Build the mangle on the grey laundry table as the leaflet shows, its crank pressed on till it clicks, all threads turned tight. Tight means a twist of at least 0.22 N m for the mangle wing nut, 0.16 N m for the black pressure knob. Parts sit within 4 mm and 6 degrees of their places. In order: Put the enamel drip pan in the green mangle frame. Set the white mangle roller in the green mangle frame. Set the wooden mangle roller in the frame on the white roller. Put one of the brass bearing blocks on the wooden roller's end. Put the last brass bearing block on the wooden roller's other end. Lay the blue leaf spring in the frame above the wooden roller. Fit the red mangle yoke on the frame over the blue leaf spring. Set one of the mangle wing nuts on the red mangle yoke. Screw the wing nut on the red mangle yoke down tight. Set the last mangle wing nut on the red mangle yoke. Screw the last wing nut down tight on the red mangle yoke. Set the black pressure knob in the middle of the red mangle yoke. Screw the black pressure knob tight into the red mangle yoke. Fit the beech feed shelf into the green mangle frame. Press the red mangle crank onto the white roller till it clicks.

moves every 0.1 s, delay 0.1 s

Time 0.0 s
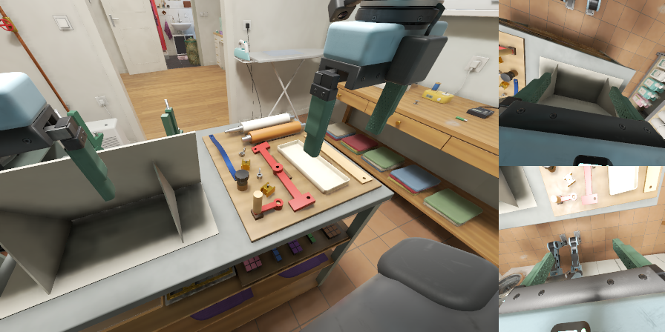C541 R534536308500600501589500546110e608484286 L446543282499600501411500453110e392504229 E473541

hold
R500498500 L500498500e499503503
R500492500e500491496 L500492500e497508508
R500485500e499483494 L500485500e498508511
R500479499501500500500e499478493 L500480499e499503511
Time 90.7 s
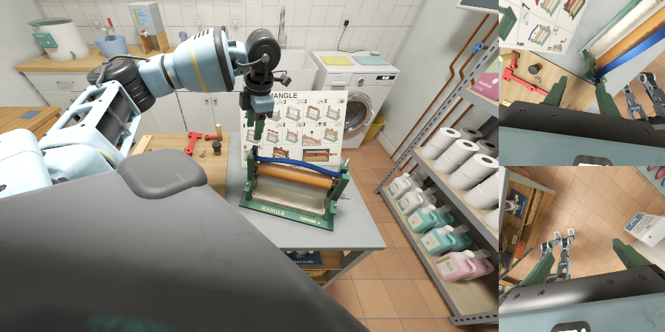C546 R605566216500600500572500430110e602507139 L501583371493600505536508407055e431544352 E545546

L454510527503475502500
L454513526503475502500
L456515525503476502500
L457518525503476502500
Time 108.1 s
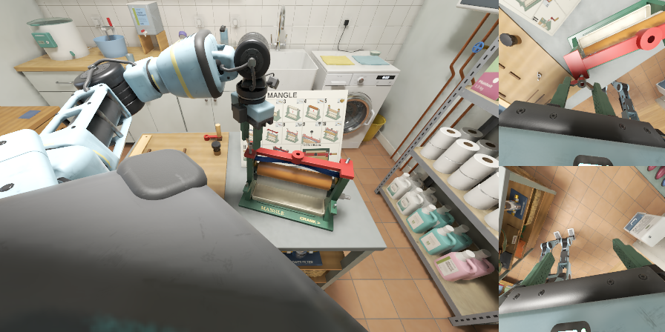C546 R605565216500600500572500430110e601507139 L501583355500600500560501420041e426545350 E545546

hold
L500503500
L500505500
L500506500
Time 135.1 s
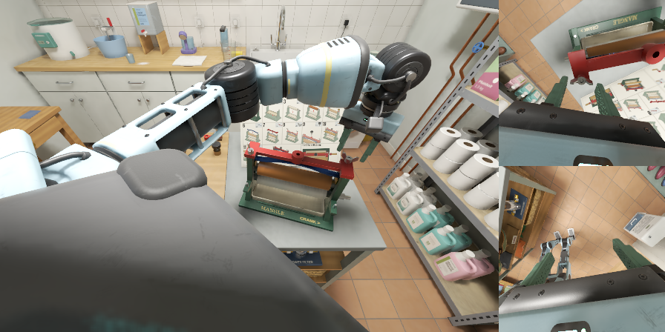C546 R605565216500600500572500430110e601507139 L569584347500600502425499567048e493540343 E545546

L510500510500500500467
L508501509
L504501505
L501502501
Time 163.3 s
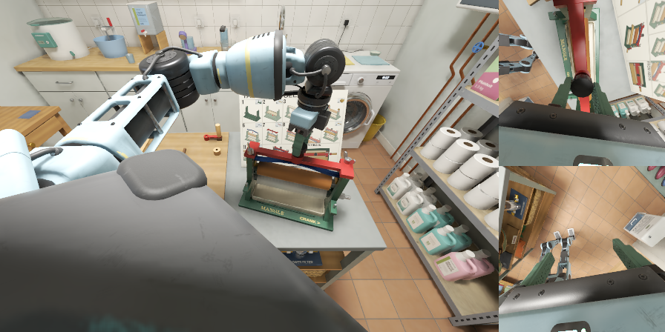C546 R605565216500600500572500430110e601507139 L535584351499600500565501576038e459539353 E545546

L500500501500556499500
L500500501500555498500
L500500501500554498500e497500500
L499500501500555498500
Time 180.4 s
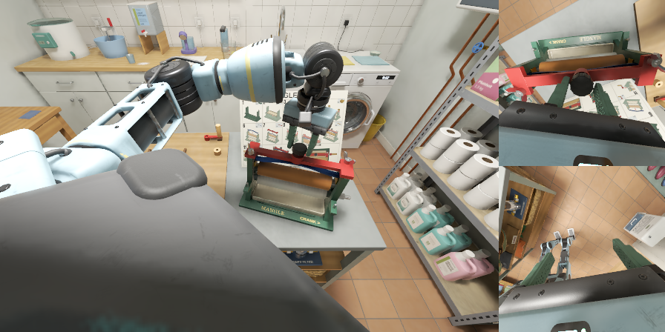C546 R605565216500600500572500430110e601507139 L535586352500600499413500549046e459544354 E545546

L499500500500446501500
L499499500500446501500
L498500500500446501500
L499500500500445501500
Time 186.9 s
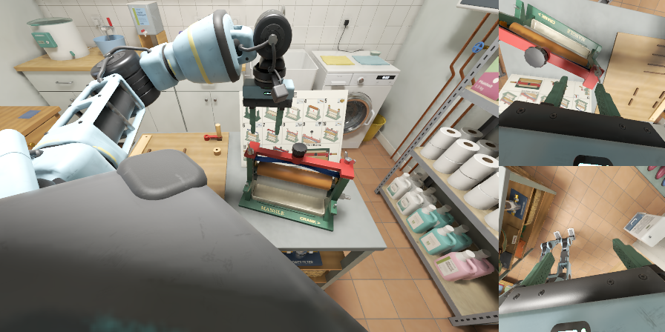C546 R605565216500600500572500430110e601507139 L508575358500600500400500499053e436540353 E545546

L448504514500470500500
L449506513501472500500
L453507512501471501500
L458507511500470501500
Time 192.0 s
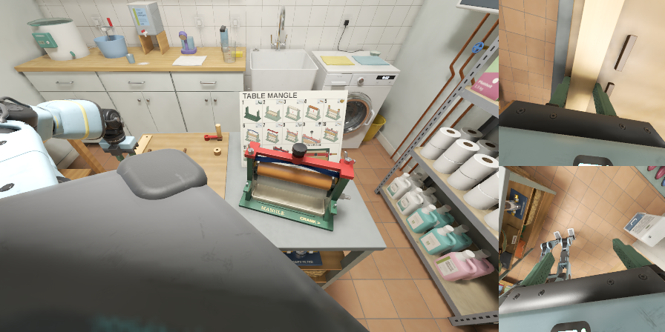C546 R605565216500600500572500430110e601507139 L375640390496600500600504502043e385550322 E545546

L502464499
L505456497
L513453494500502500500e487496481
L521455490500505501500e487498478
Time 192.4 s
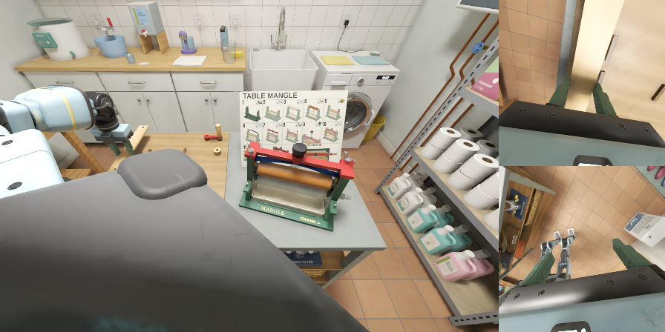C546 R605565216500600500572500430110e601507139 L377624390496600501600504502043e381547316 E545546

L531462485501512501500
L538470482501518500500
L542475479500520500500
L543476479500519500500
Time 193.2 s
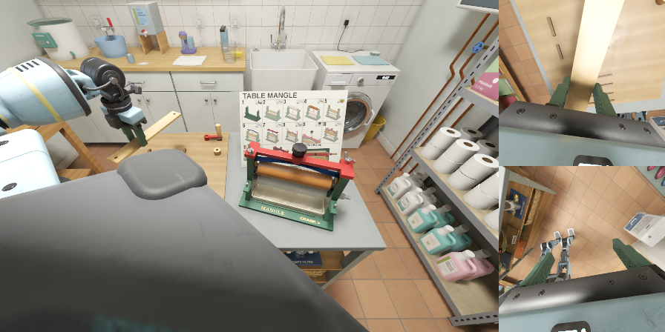C546 R605565216500600500572500430110e601507139 L409597374494600506590508457043e374545303 E545546

L546479478500517500500e504500509
L547481478500518500500e506501513
L548482478500519500500e508501517
L547484477500518500500
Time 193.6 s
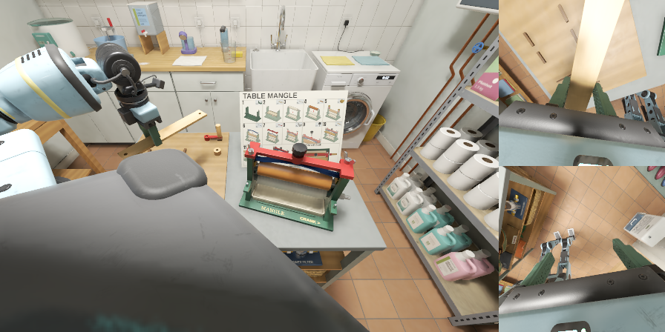C546 R605565216500600500572500430110e601507139 L429588364495600508575509435043e376545307 E545546

L547485477500518500500
L548487477500519500500
L549489477500519500500
L548491476501518500500
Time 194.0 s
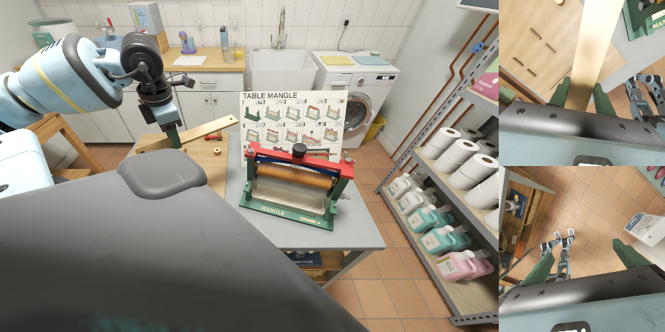C546 R605565216500600500572500430110e601507139 L450581355497599511554511417043e382544317 E545546

L548493476501518500500
L548495476500519501500
L549497476500519501500
L549498477501519500500
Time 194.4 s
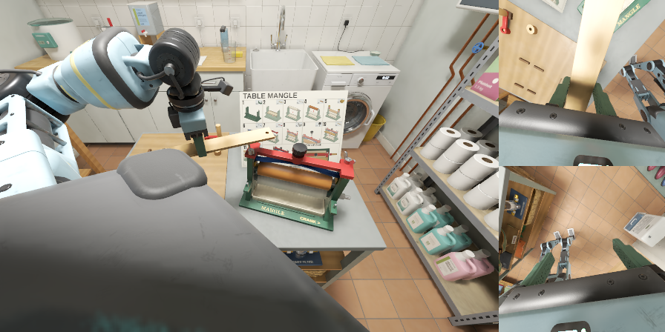C546 R605565216500600500572500430110e601507139 L472579344499599512528512405043e395543333 E545546

L549499476501519500500e551495531
L549500476501519500500
L549502477501520500500
L548505479500522500500
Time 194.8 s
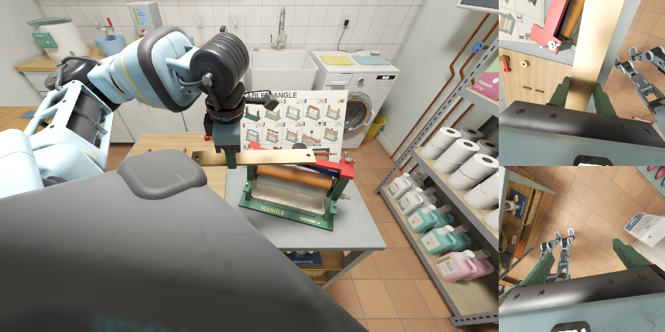C546 R605565216500600500572500430110e601507139 L493578334502599514500514401043e417542347 E545546

L542510485500520500500
L534516492501516500500
L527523499501510500500
L522528504
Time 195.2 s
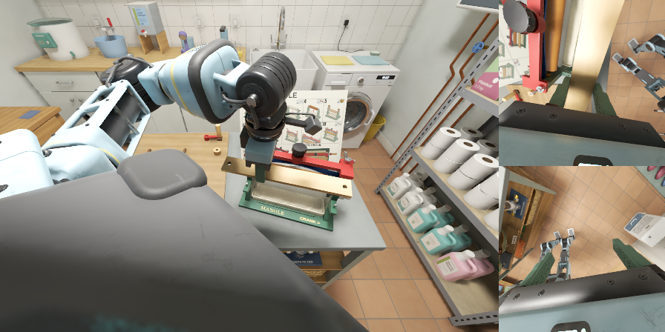C546 R605565216500600500572500430110e601507139 L511584328504599514473515405043e438543353 E545546

L517531509
L512533513e502512500
L508534515
L505533515
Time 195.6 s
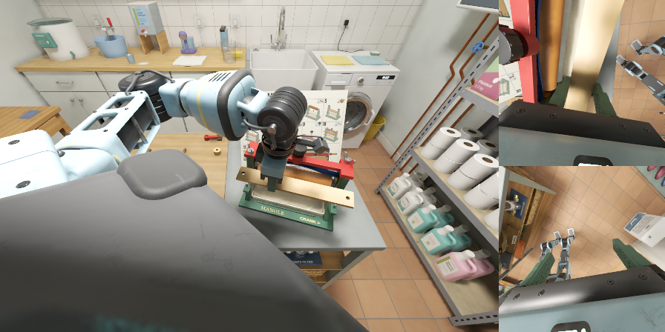C546 R605565216500600500572500430110e601507139 L517598333504599514471515405043e443549354 E545546

L504532515
L504528514
L503521510
L502514507
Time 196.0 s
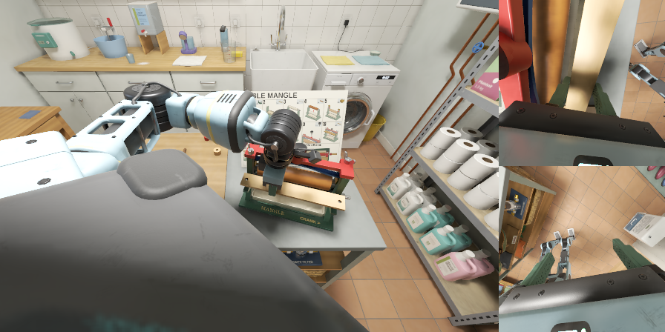C546 R605565216500600500572500430110e601507139 L519611339504599514471515405043e443555353 E545546

L501507503
hold
hold
L500499500
hold
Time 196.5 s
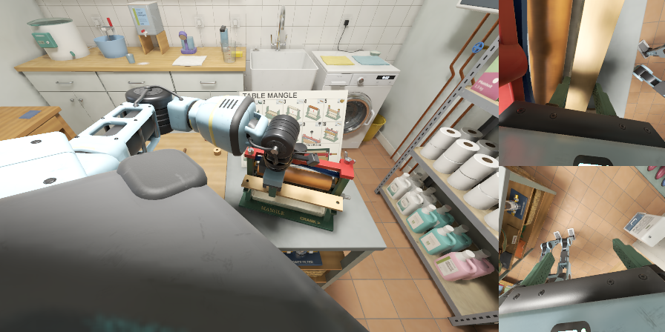C546 R605565216500600500572500430110e601507139 L520614340504599514471515405043e443557353 E545546

hold
L500500500
L499501500500499499500
L499502500
L500502500
L500503500
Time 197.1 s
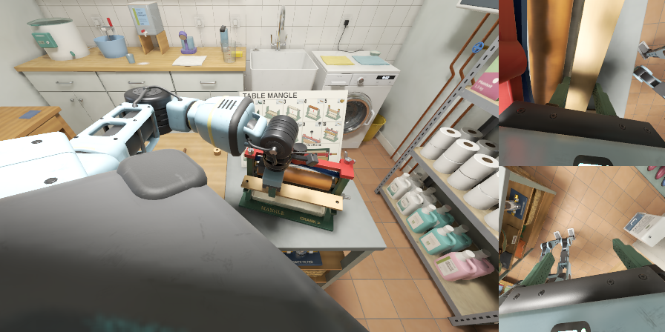C546 R605565216500600500572500430110e601507139 L520615341505599514472515405043e442557353 E545546

L500504500
L500504500
L500505500
L499505500
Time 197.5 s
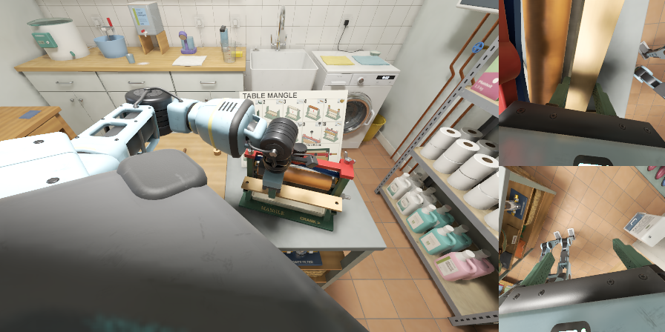C546 R605565216500600500572500430110e601507139 L520616341505599514472515405043e442558353 E545546

L500505500
L500504500
L500504500
L500503500
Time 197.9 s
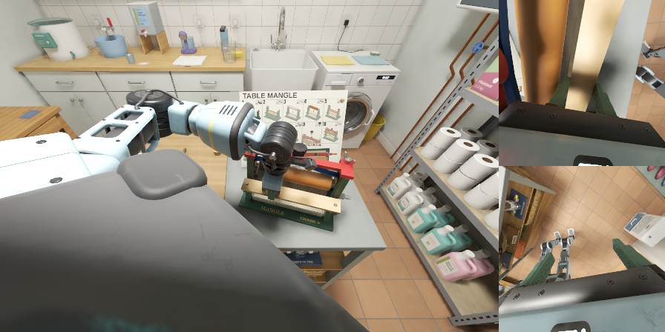C546 R605565216500600500572500430110e601507139 L519618341505599514472515405043e442559353 E545546

L500502500
hold
hold
L501500500500500499510
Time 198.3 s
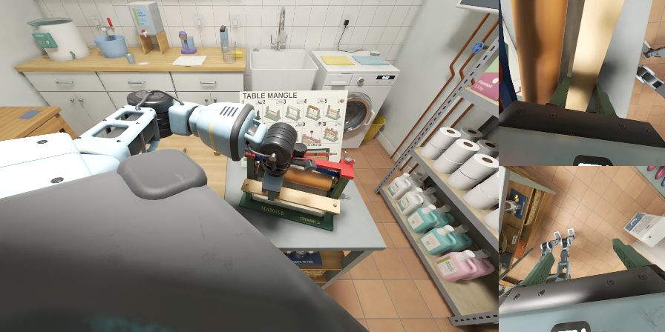C546 R605565216500600500572500430110e601507139 L519619341505599514472515405043e442559353 E545546

L501498499500500499504
L500489497
L499478496
L497467491e501484502
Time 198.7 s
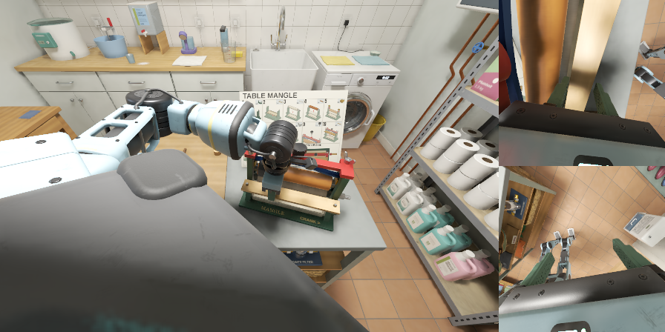C546 R605565216500600500572500430110e601507139 L519616340506599514472515405047e442559353 E545546

L496458488e502480502
L492451488e500478501
L488450489500500501500
L481452491499500501500
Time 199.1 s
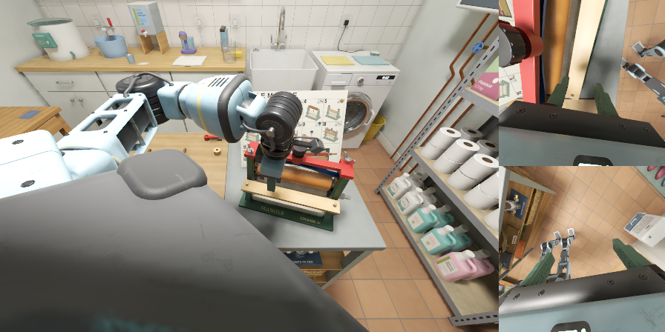C546 R605565216500600500572500430110e601507139 L517597335506599515472516405047e441551353 E545546

L474454494498500501500
L466460498496500502500
L460465501494500502500
L457471504493500502500
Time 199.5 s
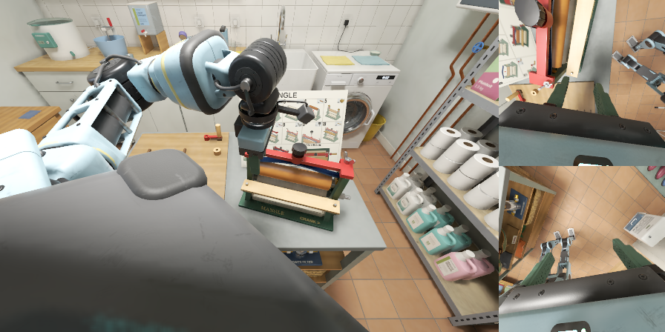C546 R605565216500600500572500430110e601507139 L504578332504599511472512405047e433543352 E545546

L456475506494500502500
L461480506495500502500
L468484505496500502500
L478489503497500502500
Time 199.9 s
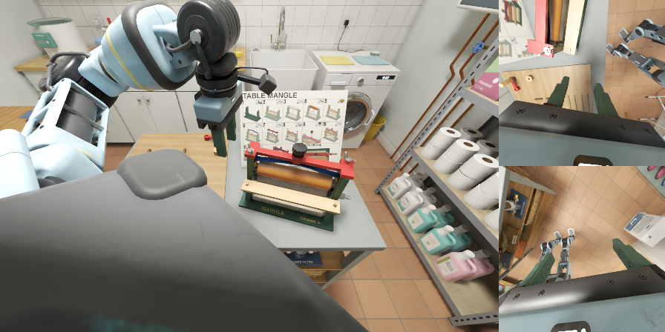C546 R605565216500600500572500430110e601507139 L486568334502600502472503404047e416540346 E545546

L486493502
L493497502
hold
hold
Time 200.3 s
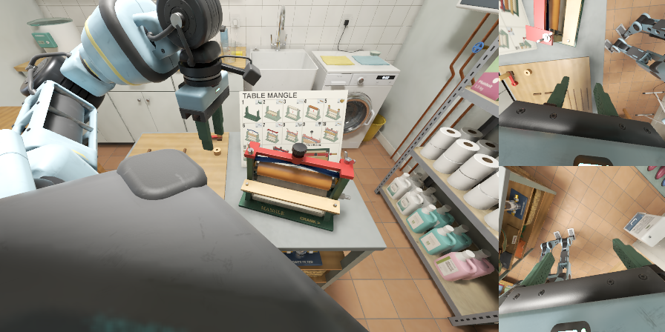C546 R605565216500600500572500430110e601507139 L481565335501600501472501404047e410540343 E545546

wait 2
R502500501501500499500
R505500503503500498500
R508500505504500498500e499502497
R512500506506500496500e497501496
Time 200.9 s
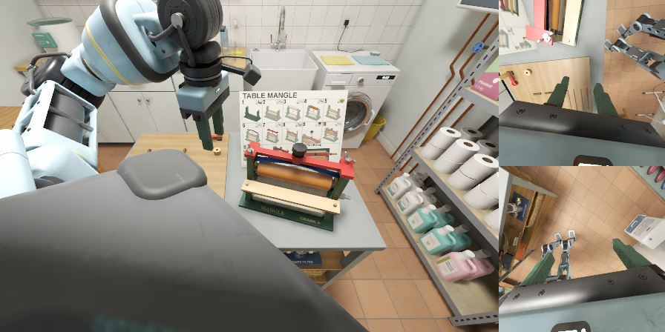C546 R607565217501600503572501430110e601508139 L481565335500600501472501404047e410540343 E545546

R516499508508501495500e497503494
R520498510510501494500e498505493
R523498511511500492500e498507492
R527496512512499490500e497508491
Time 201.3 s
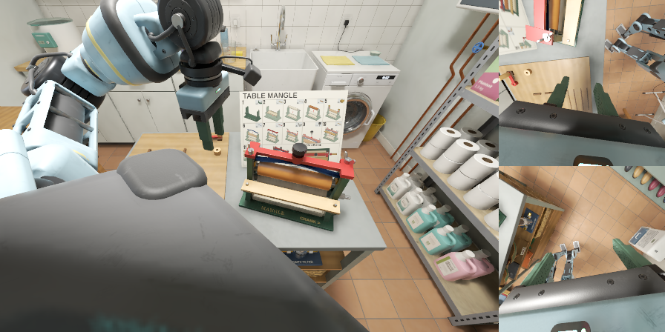C546 R614565221509598516571504430110e601509136 L481565335501600501472501404047e410540343 E545546

R529494512513499489500e497510491 L500500500
R532490513514499488500e497511490
R534488514515498486500e497511490
R536486514516497485500e497513489
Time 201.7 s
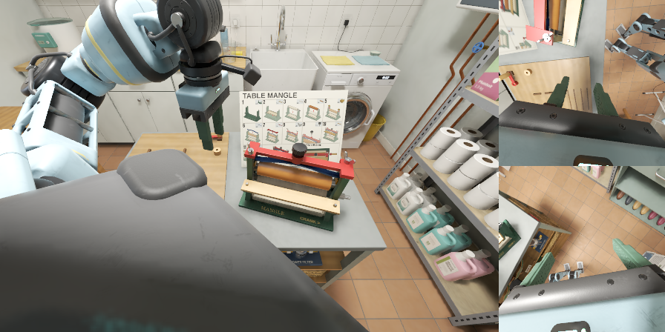C546 R627561226524590535574506433110e599513132 L481565335501600501472501404047e410540343 E545546

R537482513516497483500e498515490
R536480513516496481500e498516490
R535477513516494480500e499517491
R533474512516493478500e499518492
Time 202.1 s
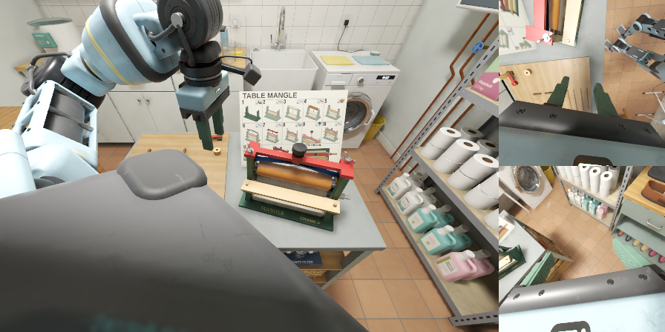C546 R643553233543570557579502439110e598519128 L481565335500600501472501404047e410540343 E545546

R529472512515492477500e500519493
R524471512514491476500e502521495
R519469513513490474500e503519497
R512470514512489472500e504519499
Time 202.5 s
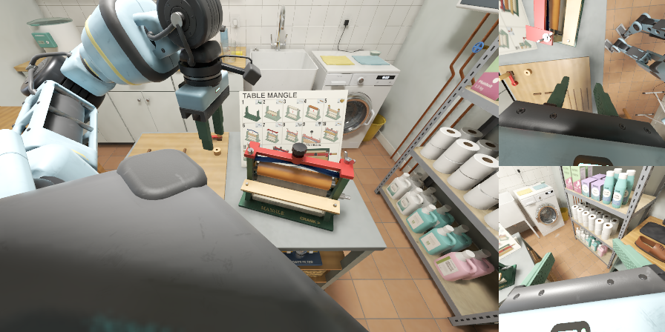C546 R655541239553538576585486448110e599528125 L481565335501600501472501404047e410540343 E545546

R505472515511488472500e505520500
R497473516510486471500e506519502
R490475517508484470500e507520503
R482480519507483470500
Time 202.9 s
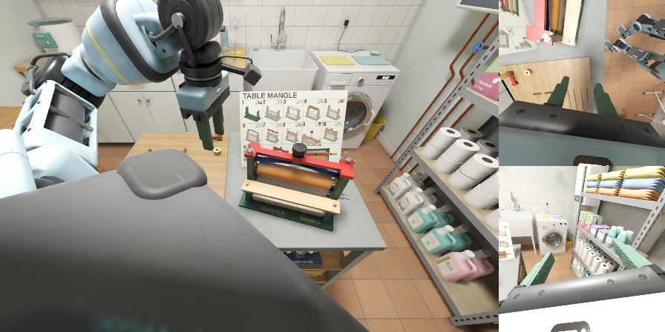C546 R655529246544502590581457461110e601536125 L481565335501600501472501404047e410540343 E545546

R474483520506482470500
R467488521505481469500
R461496521503479470500
R456503520502478470500e514515516
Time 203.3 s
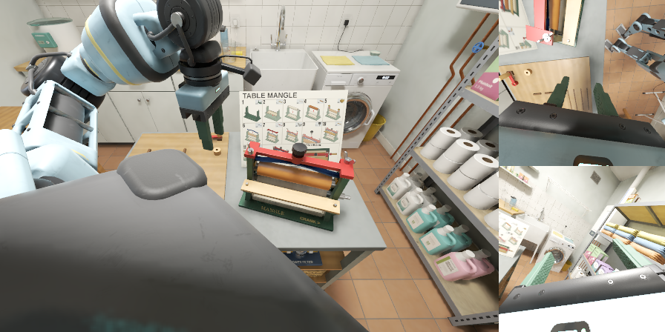C546 R642522254513480597563426476110e605542129 L481565335501600501472501404047e410540343 E545546

R453511518500477470500e514513517
R452517515498476470500e514507518
R452527513495475470500e514498518
R455533508493475470500e513492519
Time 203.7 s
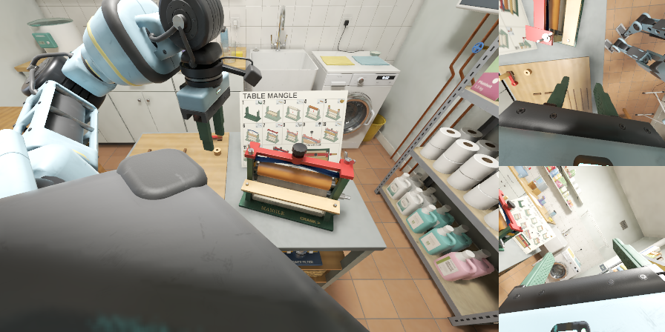C546 R622528262471484594529405493110e611548136 L481565335500600501472501404047e410540343 E545546

R456542503490472468500e513490520
R464547497487473470500e512490521
R476548492485476473500e510490519
R485547486484478473500e509488519
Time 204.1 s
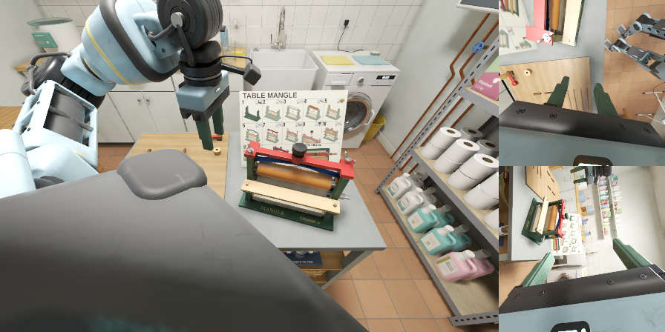C546 R606546262438518576484402510110e616544144 L481565335501600501472501404047e410540343 E545546

R494546481483480474500e507486516
R502542476481481476500e506485516
R510537473480483477500e505483516
R517532471480485478500e503481513
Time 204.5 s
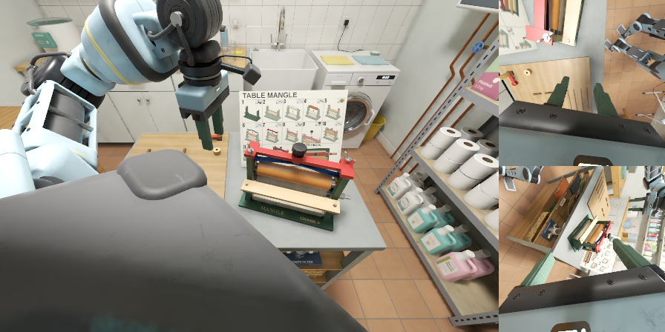C546 R605565253435560546443421523110e619538152 L481565335501600501472501404047e410540343 E545546

R522526469480487479500e502482512
R526518468480489481500e501482510
R527512468480491482500e500483509
R527506469481492483500e500485508
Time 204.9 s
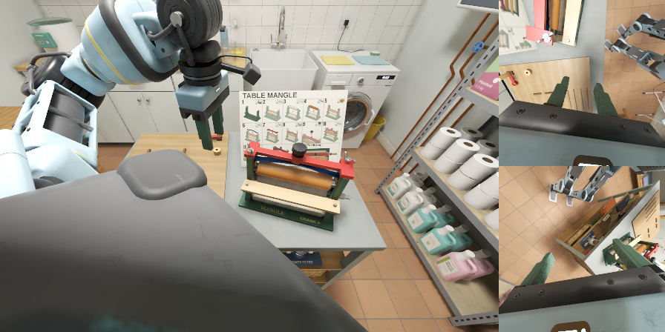C546 R616575239453587514418451530110e619530156 L481565335500600501472501404047e410540343 E545546

R527501470482494485500e498484507 Le499499500
R525498472483496487500e498485506
R523495475485497489500e498488505
R520491479488498490500e497487503
